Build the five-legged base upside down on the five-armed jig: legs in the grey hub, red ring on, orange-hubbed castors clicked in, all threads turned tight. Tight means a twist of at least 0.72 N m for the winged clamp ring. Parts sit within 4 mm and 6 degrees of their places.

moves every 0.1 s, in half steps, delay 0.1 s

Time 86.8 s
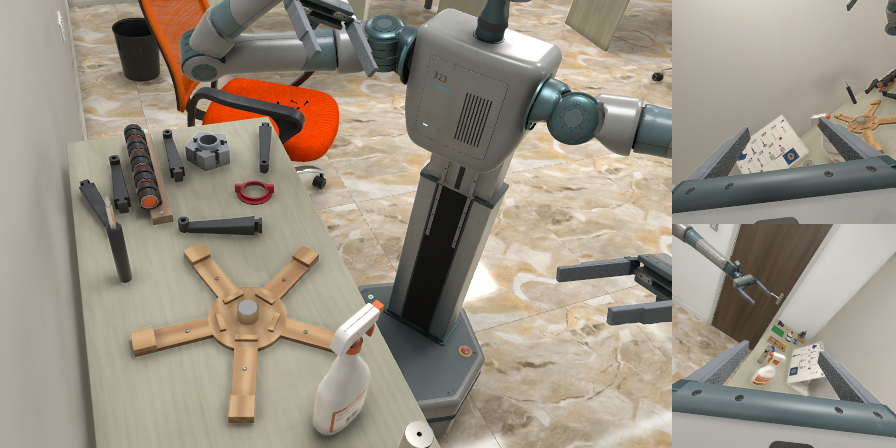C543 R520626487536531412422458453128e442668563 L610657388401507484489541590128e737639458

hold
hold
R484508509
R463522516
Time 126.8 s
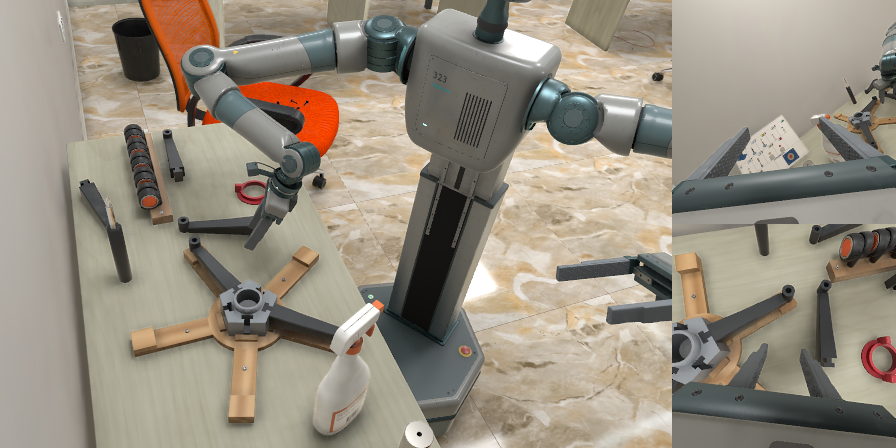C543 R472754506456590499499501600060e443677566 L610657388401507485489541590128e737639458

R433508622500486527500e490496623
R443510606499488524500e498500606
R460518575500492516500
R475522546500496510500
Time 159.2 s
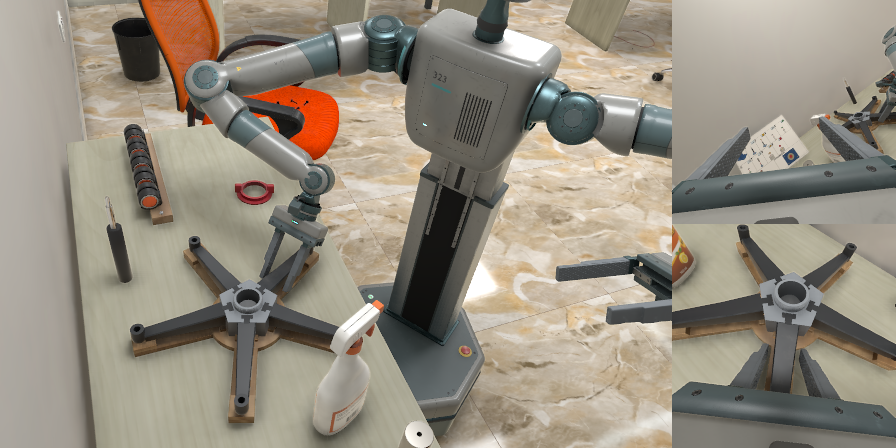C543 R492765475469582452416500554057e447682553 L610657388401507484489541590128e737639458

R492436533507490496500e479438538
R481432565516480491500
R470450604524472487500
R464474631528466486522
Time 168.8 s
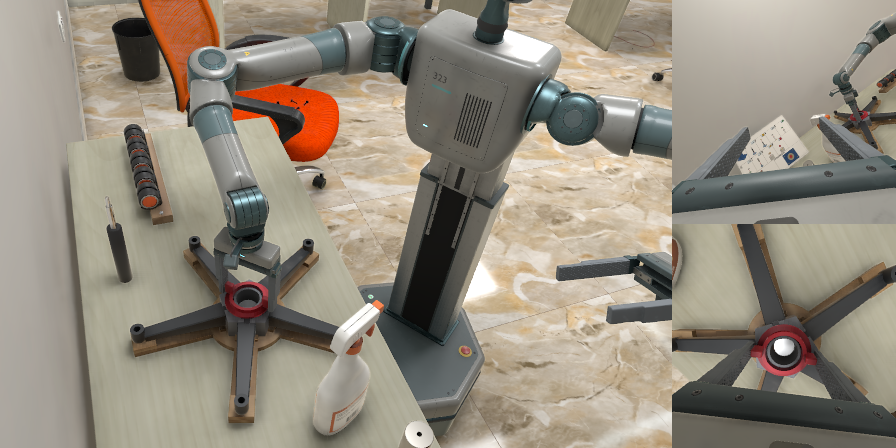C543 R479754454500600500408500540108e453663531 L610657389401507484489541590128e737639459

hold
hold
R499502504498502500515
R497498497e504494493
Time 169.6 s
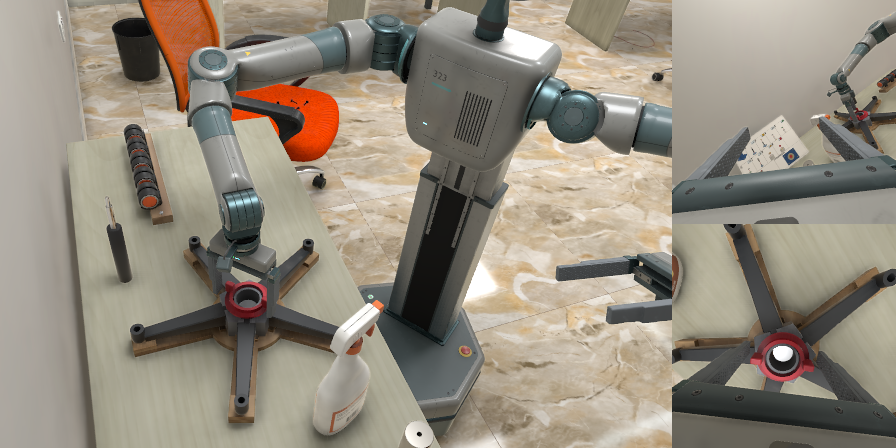C543 R478752448500600500409500541123e455661527 L610657389401507484489541590128e737638459

R544488496500484502500
R533494536500470502500
R515498569500470500500
R510500582498478500500
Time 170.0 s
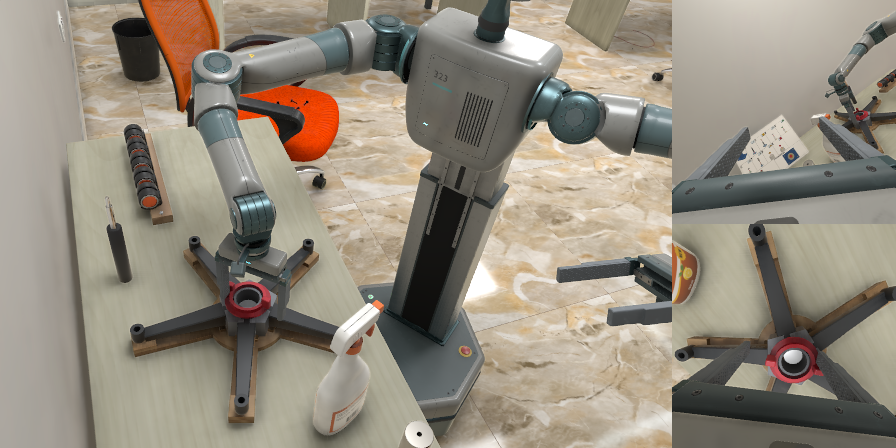C543 R483751449499600500405499531123e455660527 L610657388401507485489541590128e737638458

R518500580500476498500
R534500574500468500500
R548500569500472498500
R557500564500478500500e490494518
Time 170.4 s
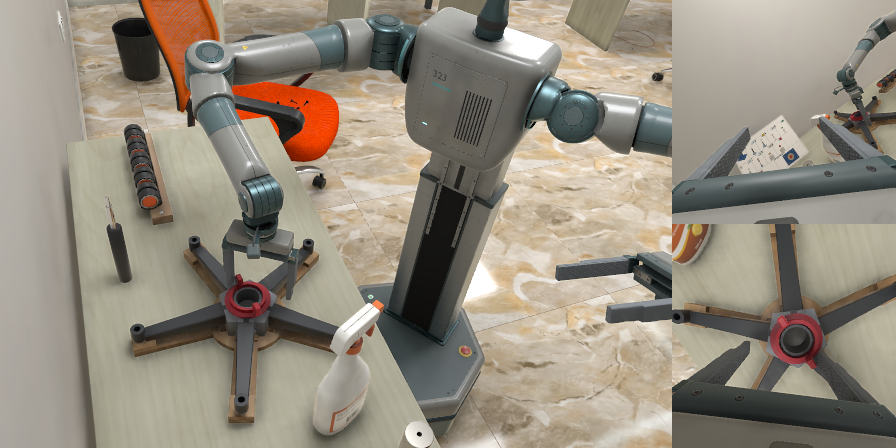C543 R487751461499600499401499516123e451660535 L610657388401507484489541590128e737638459

R582500552502476499500e502496492
R606498531502466500500e517496463
R612498493502456499500e537500428
R602500458500450500500
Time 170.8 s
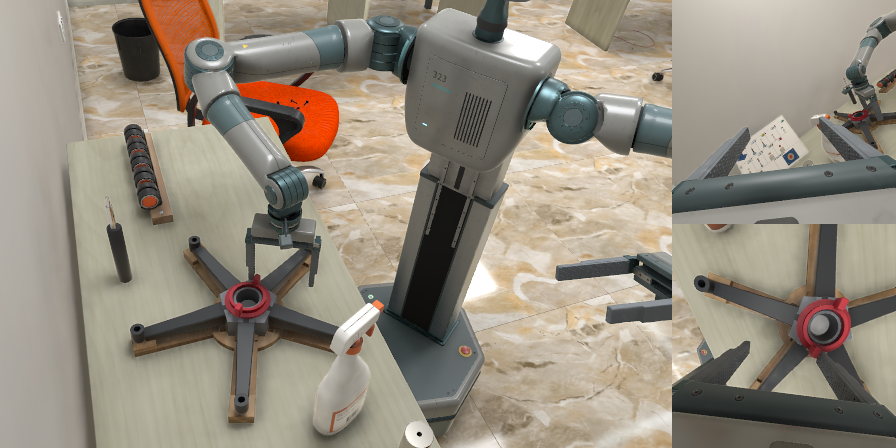C543 R499751467499600500400499503123e451659534 L610657389401507484489541590128e737639459

R562500426500446498500
R521500408500446498500
R463498409500446498500
R423498425498446500500
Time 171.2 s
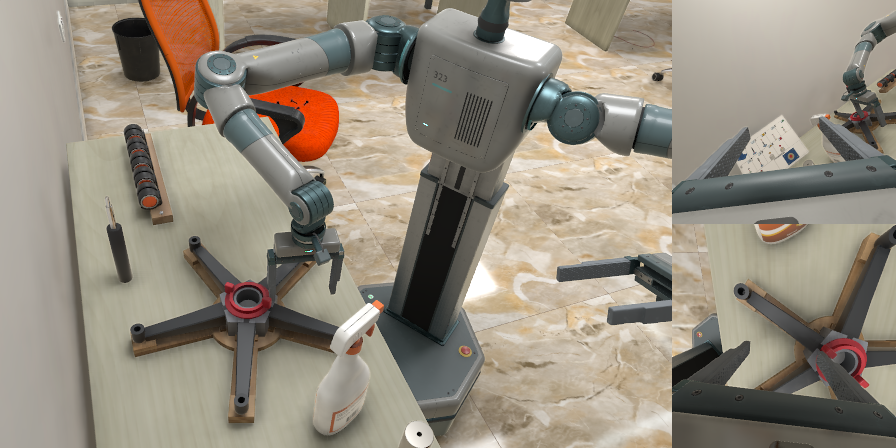C543 R508751454500600501404500471123e460660520 L610657388401507484489541590128e737639458

R403500457498446500500
R405500486498448500500
R412500506498460500500
R418498518498474501500
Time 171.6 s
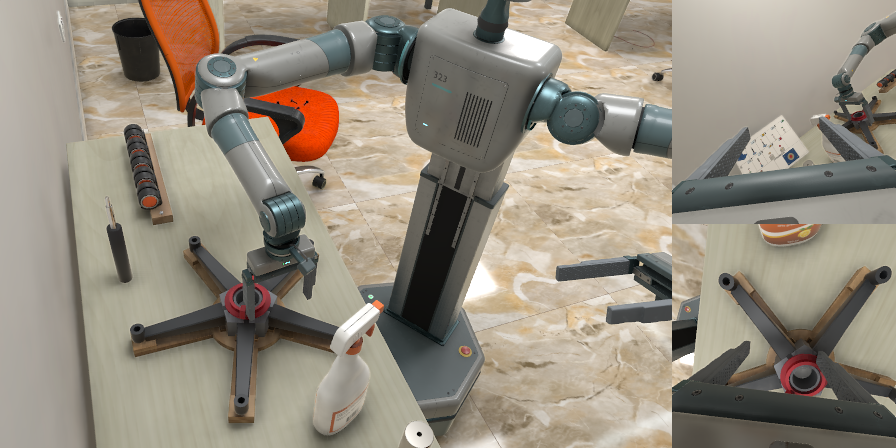C543 R494751448500600500416500446123e458661522 L610657389401507484489541590128e737638459

R426498534498474501500e470496549
R431498550500468502500e467490556
R436500563500472500500
R441500569500480500500
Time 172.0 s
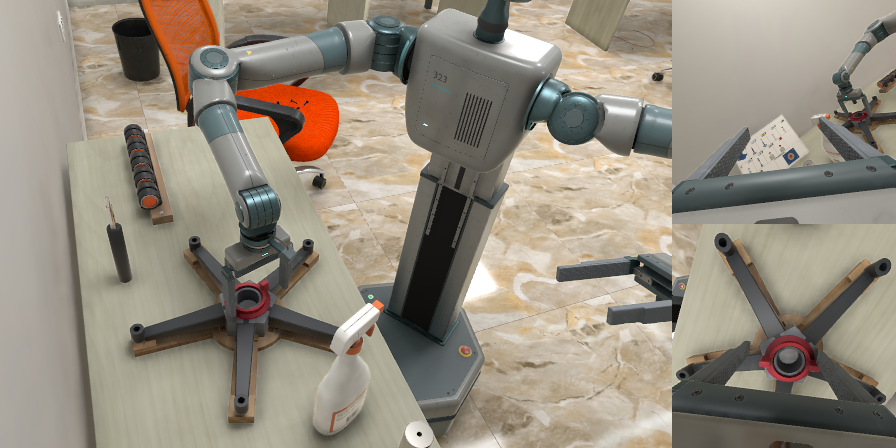C543 R483751454500600500425500433123e453660531 L610657388401507484489541590128e737639459

R454500576500476500500
R469498579500468500500
R483498584500470500500
R494500587502480500500
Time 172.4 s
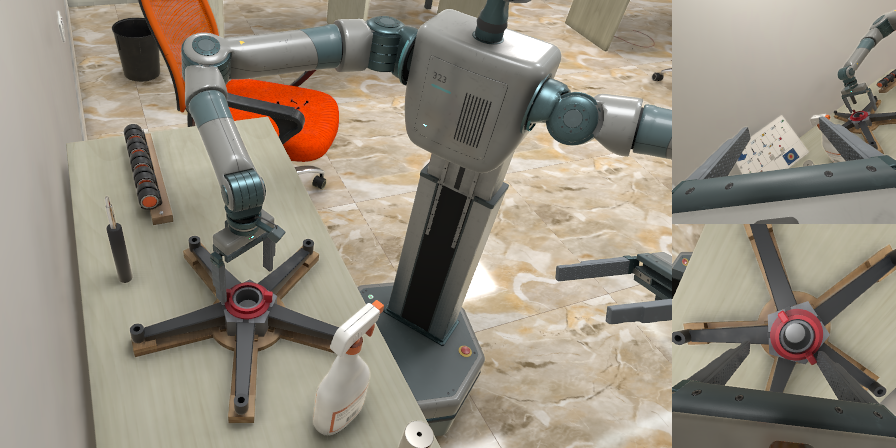C543 R476751466500600499436499423123e447659543 L610657388401507484489541590128e737639459

R518500599502476500500
R546500603502466500500e483496558
R574500587500454500500e490494533
R594500555500450500500e502496492
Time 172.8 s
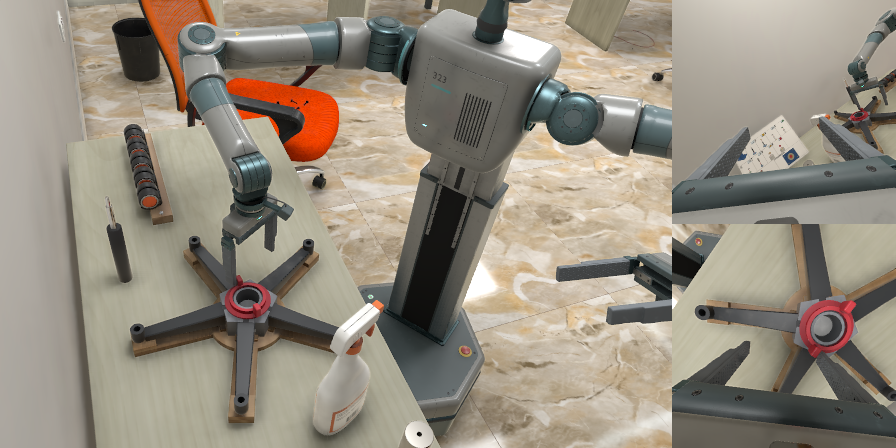C543 R481752480499600499450499414123e444659553 L610657388401507484489541590128e737639459

R598500502502446499500e517496442
R586500456502446499500
R553500414502446499500
R517500391500446498500
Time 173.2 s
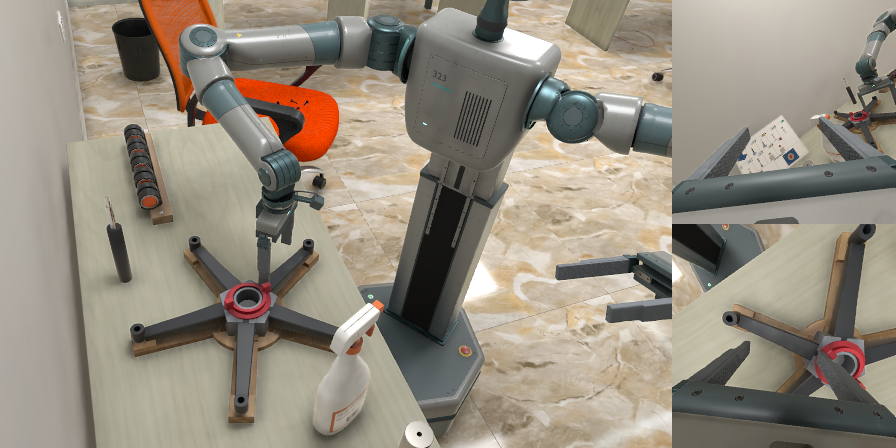C543 R495752477499600500476500403123e447658543 L610657389401507484489541590128e737639458

R481498395500446500500
R458498416498448500500
R443498434498462500500
R436498448498476500500
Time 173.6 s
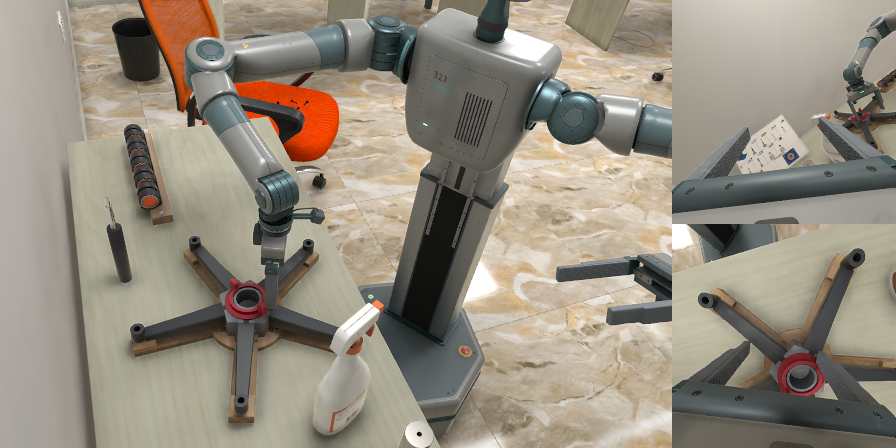C543 R490752462500600501504501400123e451659534 L610657388401507484489541590128e737638458

R429498461498474500500
R422500474498468501500
R413500484498470501500
R411500494498480501500
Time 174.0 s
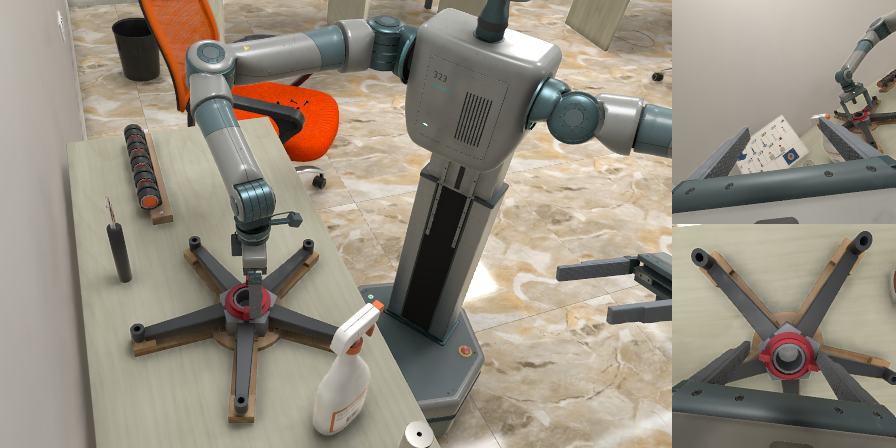C543 R479752456500600500520500402123e451660534 L610657388401507484489541590128e737638459

R414498509500476500500e488498524
R420498525500468500500e484494533
R424498538500472502500
R430498547500480502500
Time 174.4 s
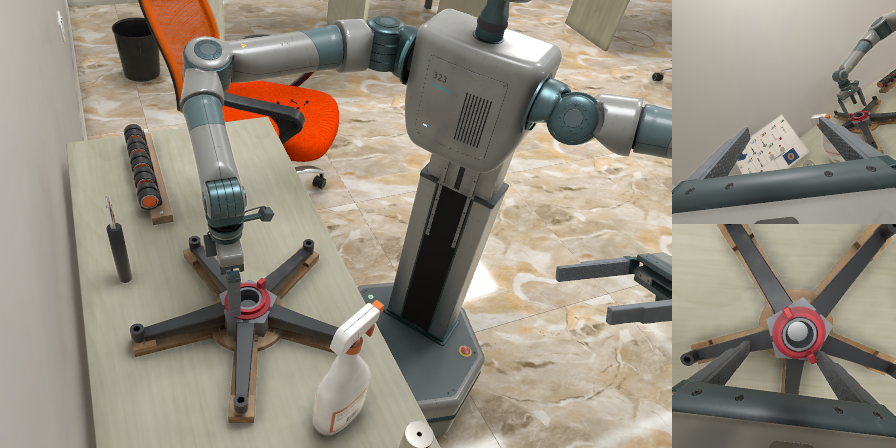C543 R466752458500600500534500406123e449660539 L610657388401507484489541590128e737639459

R436498573500476502500
R449500597500466500500
R481500610500454500500
R518502607500450500500
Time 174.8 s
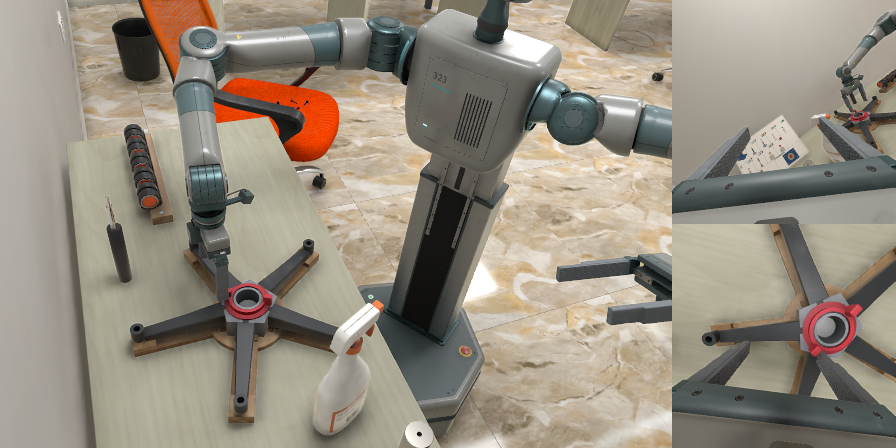C543 R458752471500600500549500413123e444659552 L610657388401507484489541590128e737639459

R562500578500446500500
R589500541500446500500
R596500491502446500500e510498455
R585500450502446500500e520498421
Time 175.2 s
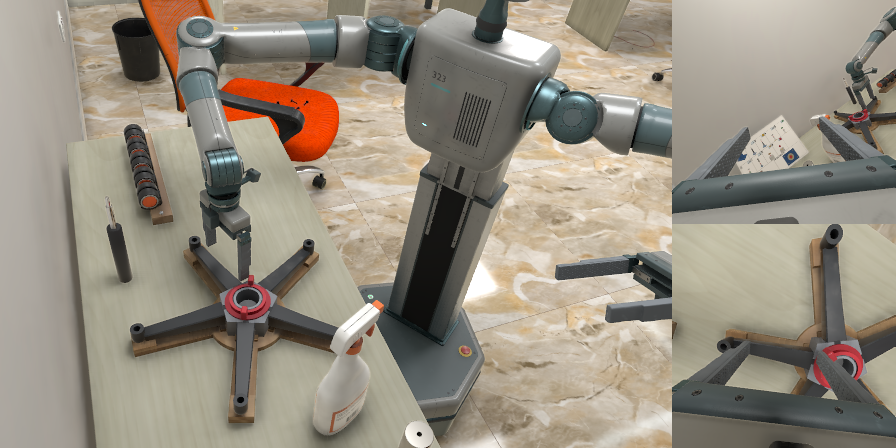C543 R468752479499600499572500430123e443659557 L610657389401507484489541590128e737639459

R558500425502446500500e527498408
R530498423500444498500e528502414
R503482441500446498500e518494447
R489464458498446500500e511484470
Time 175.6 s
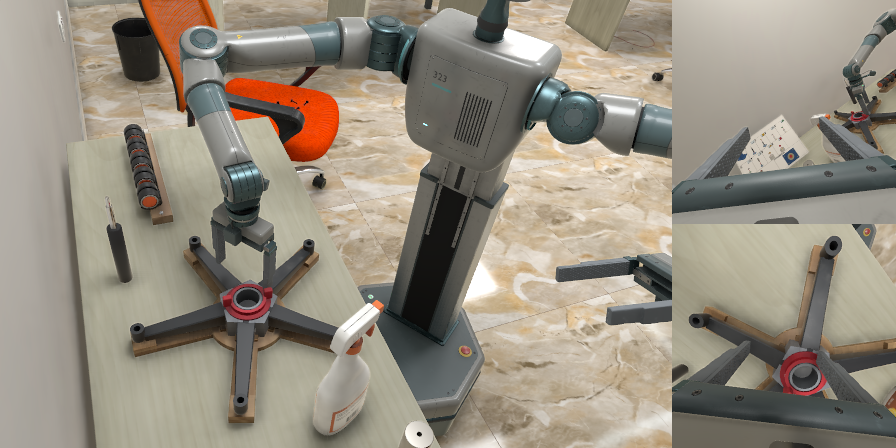C543 R475752468500600501589501455123e447659544 L610657388401507484489541590128e737639458

R496458454498446500500
R509468443498446500500
R527486434500446500500
R533500438500448500500
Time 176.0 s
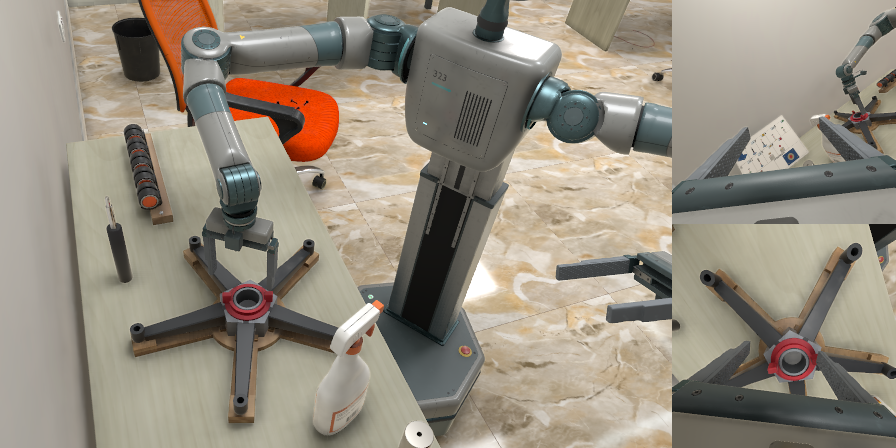C543 R476747460500600500599500483123e450656537 L610657389401507484489542590128e737638459

R526506457500452500500
R515504479498458500500
R505500495498470500500
hold
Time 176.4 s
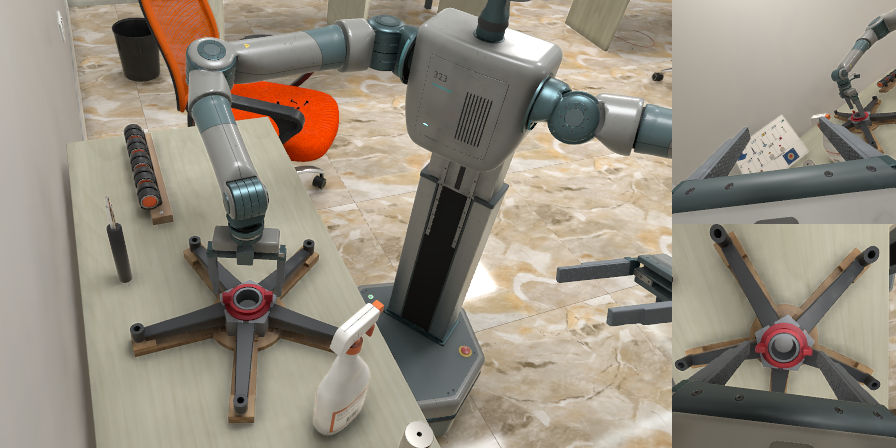C543 R479748454500600500600500507123e452658532 L610657388401507484489541590128e737638459

hold
hold
R500500502
hold
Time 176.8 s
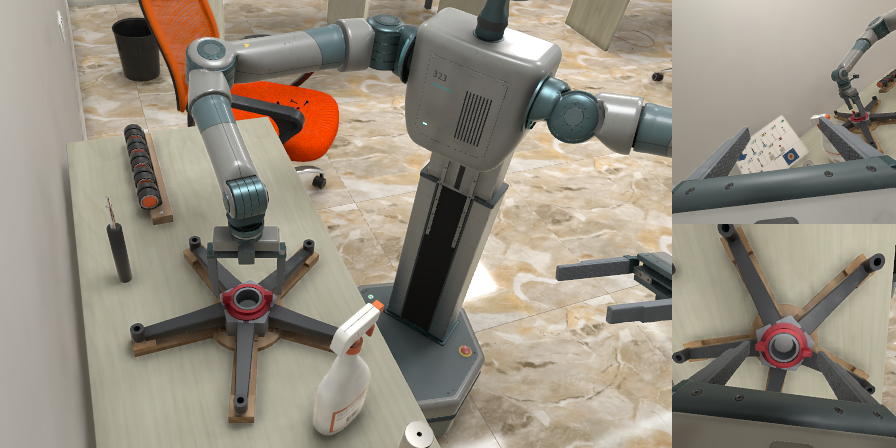C543 R479748454500600500599500510123e452658532 L610657388401507484489541590128e737638458

R499512504500504500500
R499534504500506500500
R499546504500508500500
R499544504
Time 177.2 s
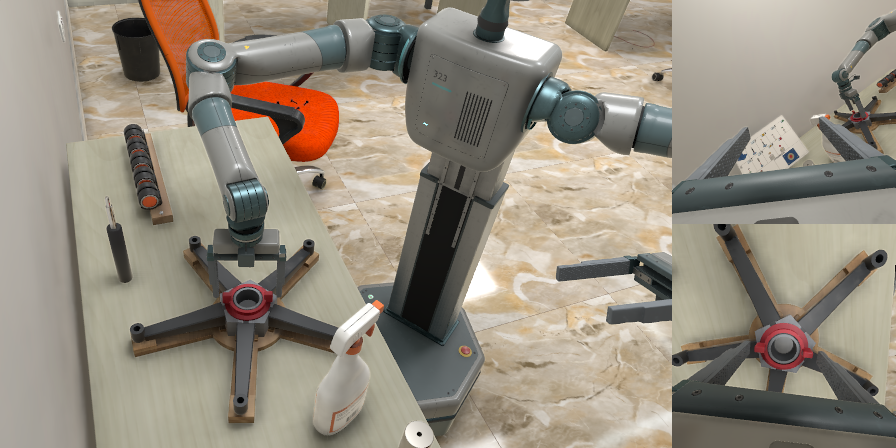C543 R479752454500600500600500508123e452660531 L610657389401507484489541590128e737638459

R500528502
hold
R501504502
hold
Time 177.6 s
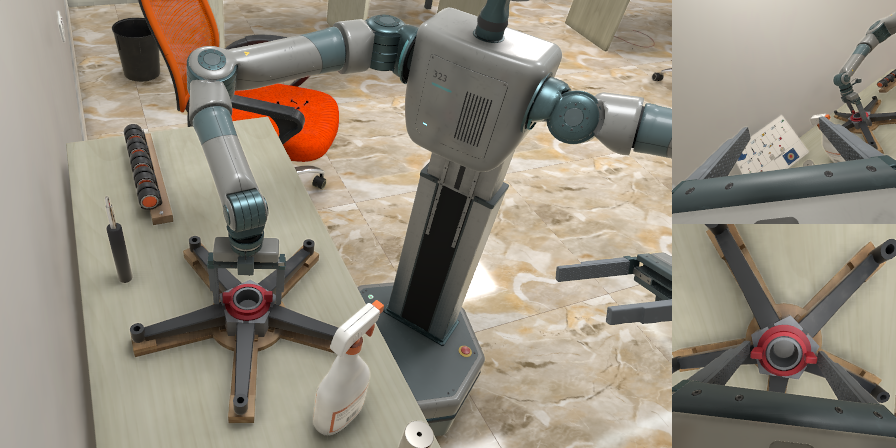C543 R479756454500600500600500506123e453662531 L610657388401507484489541590128e737638459

R499500504500500500460
R500500502500500500460
R500498502500500500460
R500498502500500500490
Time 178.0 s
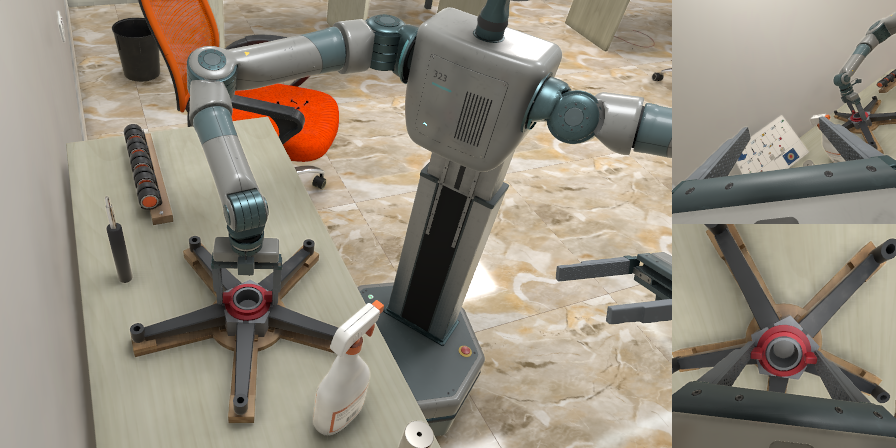C543 R479756454500600500600500506108e453662531 L610657388401507484489541590128e737638458

R500500502500512500490
R500500502500534500490
R500500502500554500500e504496493
R500500502500568500500
R500500502500574500500
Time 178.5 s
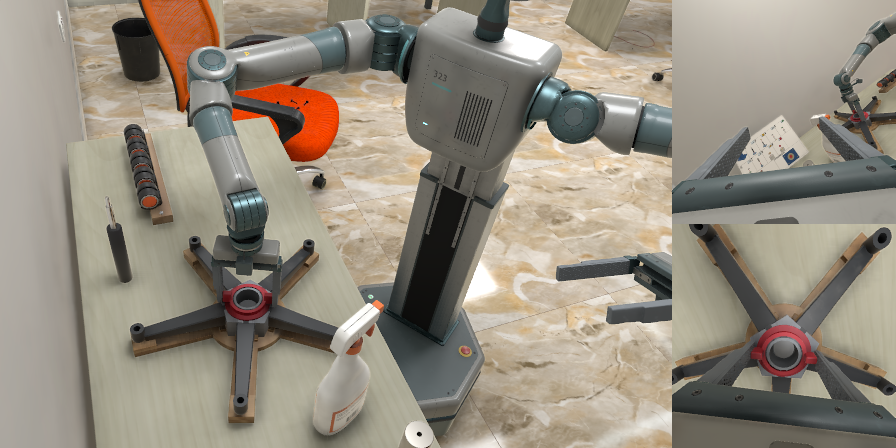C543 R479756454500600500599500488108e453662531 L610657388401507484489541590128e737638458

R500500502500576500500
R500500502500576500500
R500500502500574500500
R500500502500574500500
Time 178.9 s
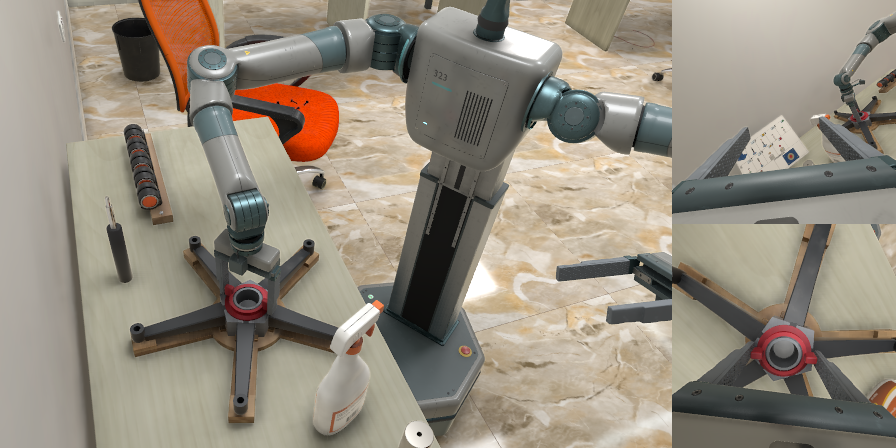C543 R479756454500600500586500450108e453662531 L610657388401507484489541590128e737638458

R499500504500574500500
R499500504500576500500
R499500504500576500500
R499500504500572500500e501498494
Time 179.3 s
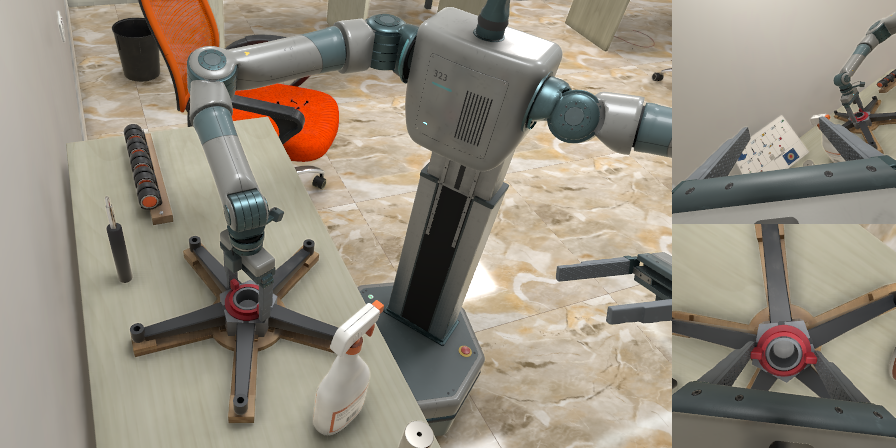C543 R479756454500600500560500420108e453663531 L610657388401507484489541590128e737638458

R499500504500566500500 Le499506498
R499500504500558500500
R499500504500554500500
R499500504500554500500
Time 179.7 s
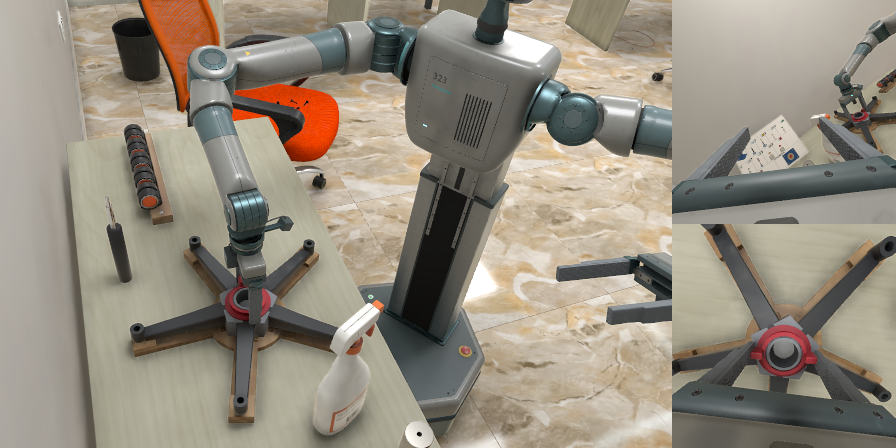C543 R479756454500600500528500404108e453661531 L610657388401507484489541590128e737638459

R499500504500554500500
R499500504500554500500
R499500504500552500500
R499500504500552500500
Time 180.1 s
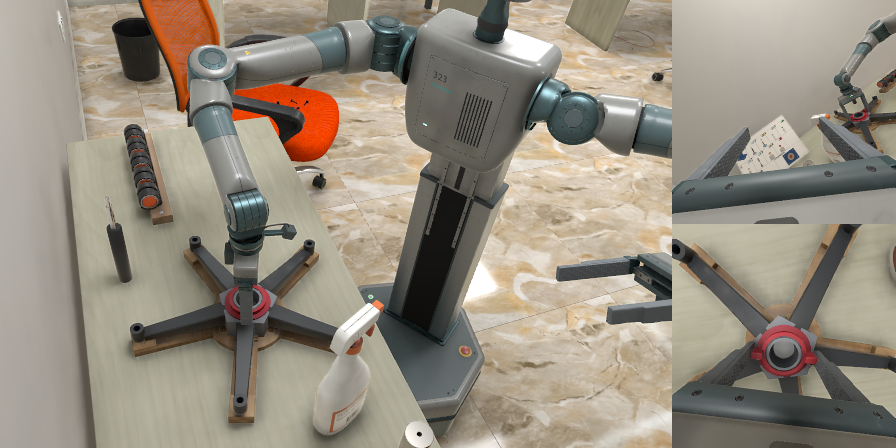C543 R479756454500600500500500400108e453662531 L610657388401507484489541590128e737638459

R499500504500554500500
R499498504500492500500
hold
hold
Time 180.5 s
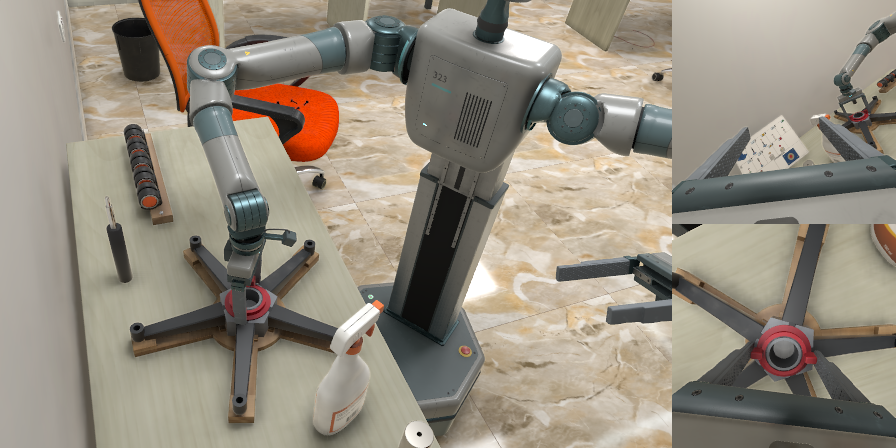C543 R479756454500600500484500401108e453662531 L610657388401507484489541590128e737638459

hold
hold
R499498504500504500500
R499498504500516500500
R499498504500526500500
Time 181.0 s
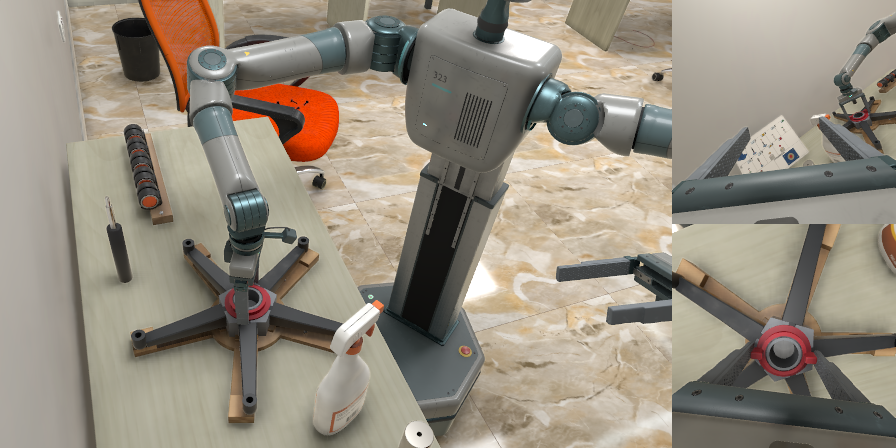C543 R479756454500600500492500400108e453662531 L610657388401507484489541590128e737638459

R500498502500532500500
R500498502500524500500
hold
hold
hold
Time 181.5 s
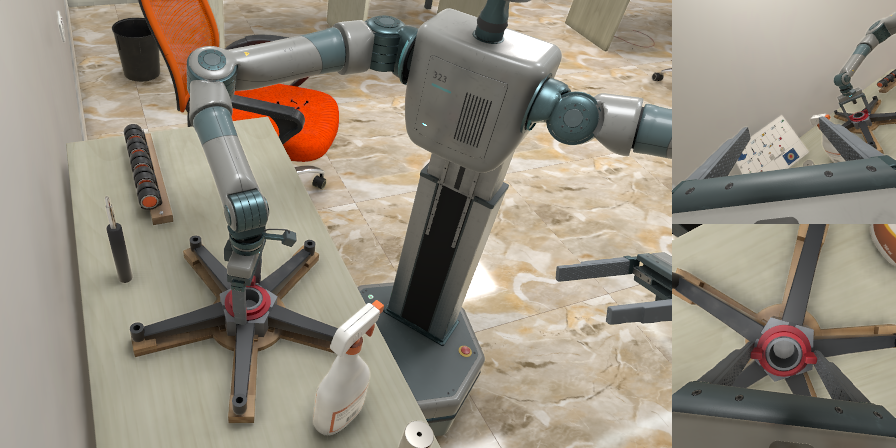C543 R479756454500600500484500401108e453662531 L610657388401507484489541590128e737638459

hold
R499498504500508500500
R499498504500496500500
R499498504500494500500
R499498504500492500517
hold
R500496502
hold
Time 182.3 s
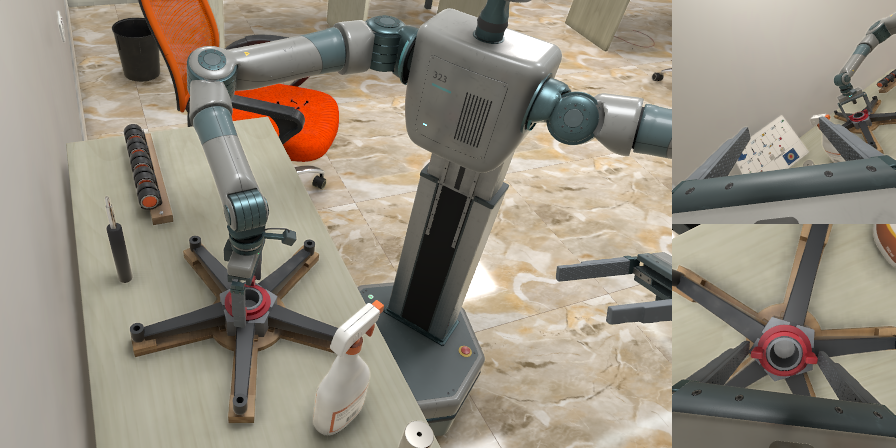C543 R479756454500600500487500401125e453662531 L610657388401507484489541590128e737638459

R500490502
R499476504
R496458509499502498500e494476509
R478446532498512489500e479472545
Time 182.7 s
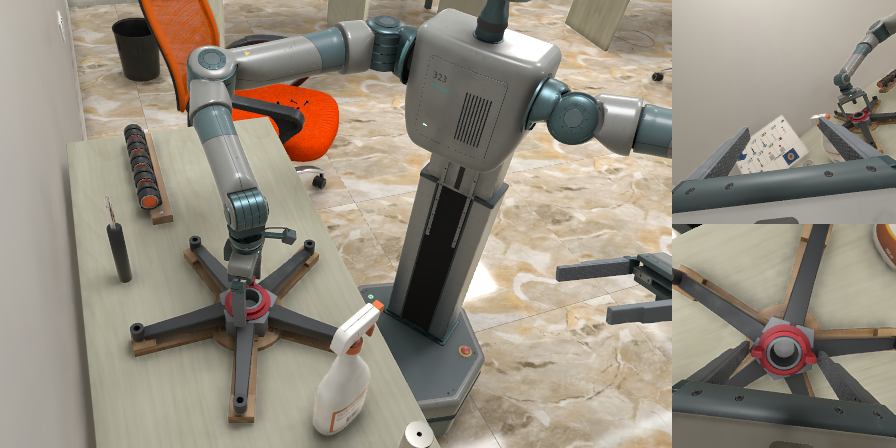C543 R479754454500600500487500401125e452661532 L610657388401507484489541590128e737638459

R459444560498520481500
R437456588497528477500
R426474606496532472500
R419486613494534472500
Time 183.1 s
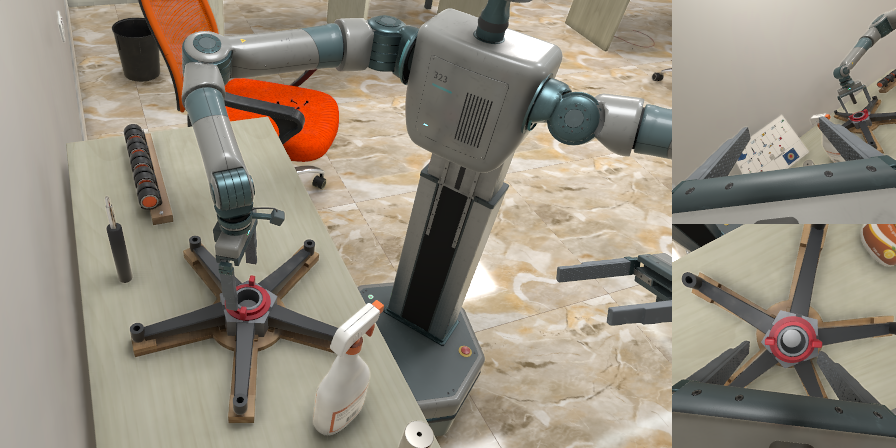C543 R473746463509600498477500403125e446658548 L610657388401507485489541590128e737638459

R419492613494534472488
R419494613494534472500
R417494610492534473490e483510644
R417496610490534473500
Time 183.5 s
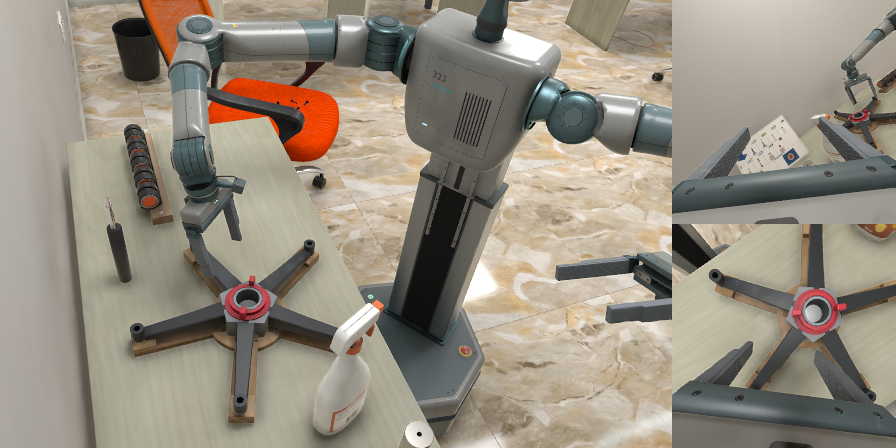C543 R460745480523597492459502409103e441661572 L610657389401507484489541590128e737638459

R415496610489534475490
R415496610487534475500
R413494609487534476490
R414494607485534476500
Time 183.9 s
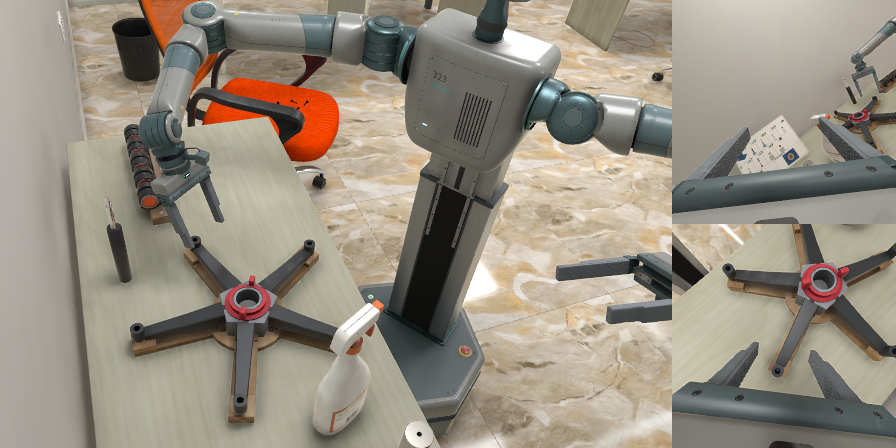C543 R447745497534592480443503418083e441663594 L610657389401507485489541590128e737639458

R416494608485534476493
R414494607483534478500
R412492607482534479500
R412492607480534481500
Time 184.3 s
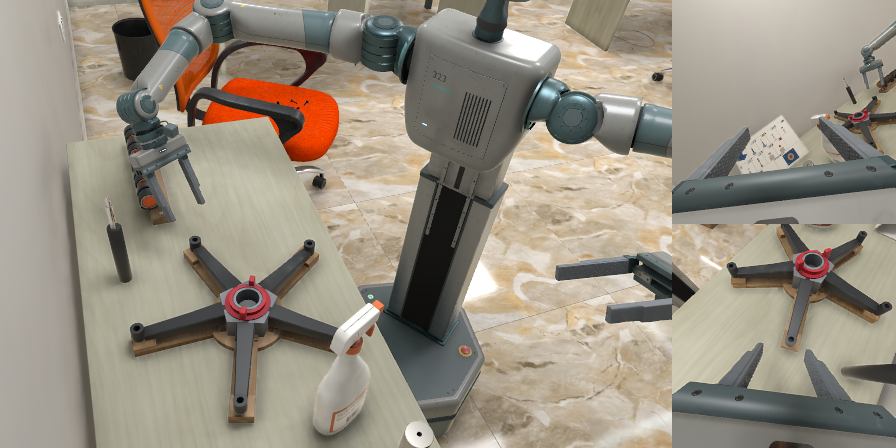C543 R433744514540585466430505429076e445665612 L610657389401507484489541590128e737639458

R412492607480534481500
R410492606480534481500
R408490606477534482500
R408492604477534484500
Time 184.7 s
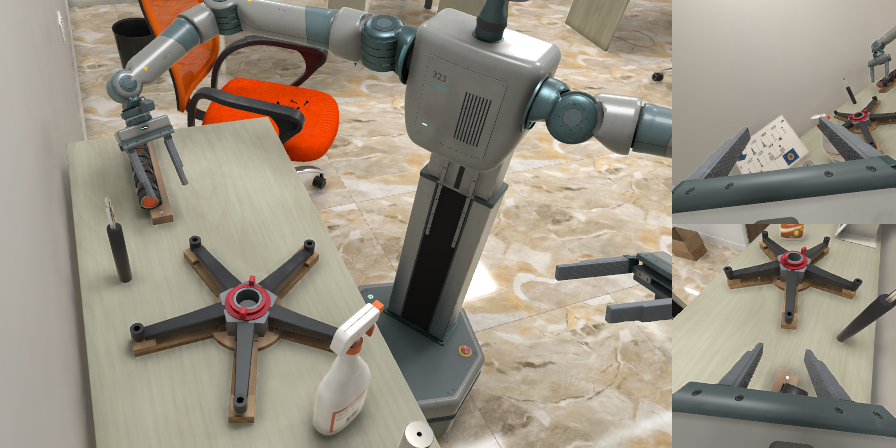C543 R419743530541576449418506443076e449665623 L610657389401507484489541590128e737639458

R411494603476534486500
R419498592480532489500
R431504578482526490500
R452514555487518493500
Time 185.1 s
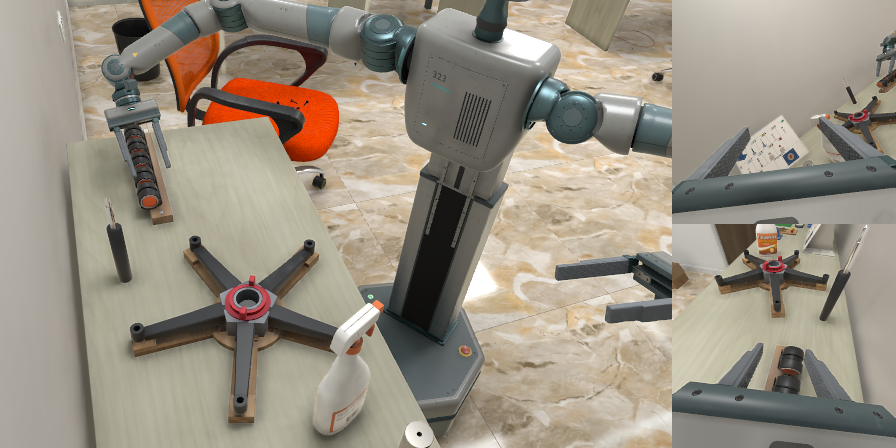C543 R406742544537566435411507456076e451666626 L610657389401507484489541590128e737639458

R472522533493512496500
R491520514
hold
R501504504
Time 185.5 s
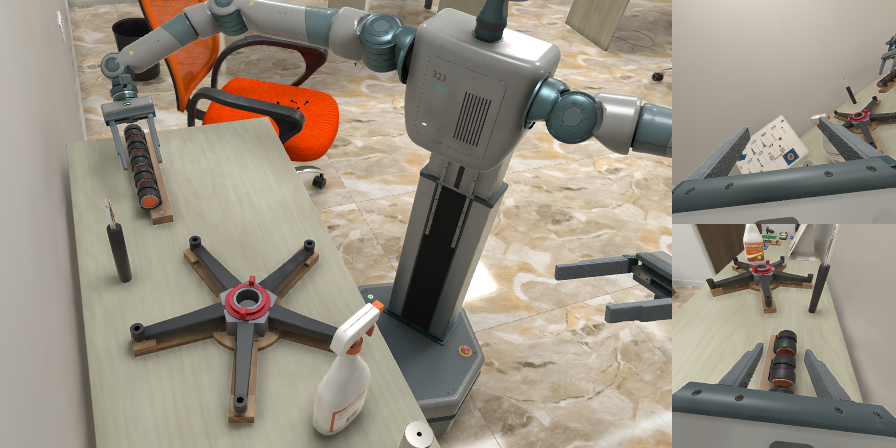C543 R400746551533561428407507463076e450668625 L610657389401507484489541590128e736639458

hold
hold
hold
hold
hold
